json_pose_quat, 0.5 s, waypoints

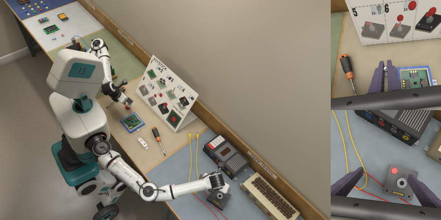R 475 -627 74, 28 17 -95, 47 -88 -1, 123. L 372 84 99, 52 10 -85, 17 -98 0, 8. Base. Camera -99 -915 1483, 36 48 -80, 83 -55 5
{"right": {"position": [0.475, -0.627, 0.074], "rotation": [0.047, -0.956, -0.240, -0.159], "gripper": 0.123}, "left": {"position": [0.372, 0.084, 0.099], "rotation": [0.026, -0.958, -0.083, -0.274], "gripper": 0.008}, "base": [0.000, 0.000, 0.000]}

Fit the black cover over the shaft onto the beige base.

{"right": {"position": [0.489, -0.684, 0.064], "rotation": [0.031, -0.967, -0.183, -0.172], "gripper": 0.126}, "left": {"position": [0.344, -0.008, 0.076], "rotation": [0.011, -0.959, -0.038, -0.280], "gripper": 0.000}}
